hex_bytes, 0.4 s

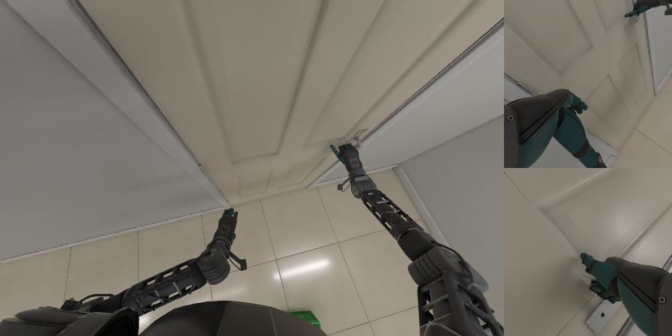R 437 745 387, 4 62 79, -29 -75 60, 0, tips 65 96 79, 22 43 69, 5 45 66, -12 46 66. L -79 728 20, 0 100 0, -11 0 -99, 96, tips 15 12 123, 21 -106 124, 4 -106 125, -13 -107 122. Base. Camera 1710, 0 93 36, 100 0 0

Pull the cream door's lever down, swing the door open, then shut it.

85087E75584B9BF9E6FFF800800800800800800800800800800800800800800800800800800000800800800800800800800800800800800800800800800
